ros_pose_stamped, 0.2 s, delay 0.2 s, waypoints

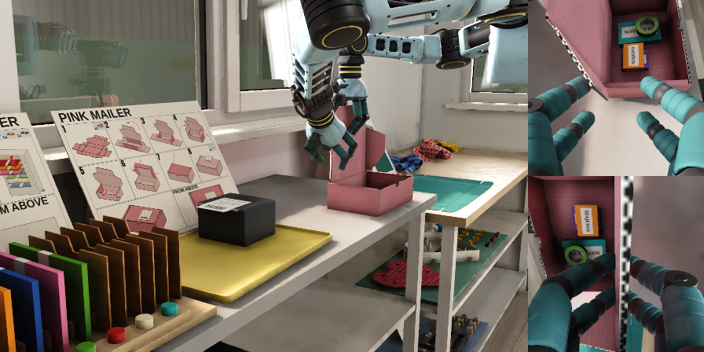R 493 -105 187, 0 0 -100, 100 -2 0, 0, tips 19 -5 131, 19 8 131, -19 7 130, -19 -6 130. L 456 47 144, 11 -71 -70, -98 2 -18, 42, tips 19 29 131, 19 -29 131, -19 -28 131, -19 28 131. Base. Camera -130 1206 344, 55 -81 -19, -83 -56 0
right_pose: {position: {x: 0.4929, y: -0.1053, z: 0.1867}, orientation: {x: -0.715, y: -0.699, z: 0.001, w: 0.001}}
right_gripper: {position: 0.0000}
right_thumb: {thumb_x: 0.0188, thumb_y: -0.0051, thumb_z: 0.1308}
right_index: {index_x: 0.0186, index_y: 0.0077, index_z: 0.1308}
right_middle: {middle_x: -0.0186, middle_y: 0.0074, middle_z: 0.1303}
right_ring: {ring_x: -0.0186, ring_y: -0.0056, ring_z: 0.1298}
left_pose: {position: {x: 0.4559, y: 0.0466, z: 0.1440}, orientation: {x: 0.621, y: -0.681, z: 0.324, w: 0.214}}
left_gripper: {position: 0.0418}
left_thumb: {thumb_x: 0.0189, thumb_y: 0.0290, thumb_z: 0.1315}
left_index: {index_x: 0.0186, index_y: -0.0290, index_z: 0.1315}
left_middle: {middle_x: -0.0186, middle_y: -0.0285, middle_z: 0.1314}
left_ring: {ring_x: -0.0186, ring_y: 0.0282, ring_z: 0.1314}
base: {forward: 0.0000, left: 0.0000, turn_left: 0.000}

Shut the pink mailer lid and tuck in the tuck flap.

right_pose: {position: {x: 0.4924, y: -0.1042, z: 0.1868}, orientation: {x: -0.714, y: -0.700, z: 0.000, w: 0.000}}
right_thumb: {thumb_x: 0.0185, thumb_y: 0.0122, thumb_z: 0.1216}
right_index: {index_x: 0.0186, index_y: -0.0208, index_z: 0.1133}
right_middle: {middle_x: -0.0186, middle_y: -0.0180, middle_z: 0.1145}
right_ring: {ring_x: -0.0186, ring_y: 0.0181, ring_z: 0.1146}
left_pose: {position: {x: 0.4353, y: 0.0145, z: 0.1390}, orientation: {x: 0.595, y: -0.696, z: 0.365, w: 0.167}}
left_index: {index_x: 0.0186, index_y: -0.0288, index_z: 0.1305}
left_middle: {middle_x: -0.0186, middle_y: -0.0281, middle_z: 0.1313}
base: {forward: 0.0000, left: -0.0004, turn_left: 0.000}
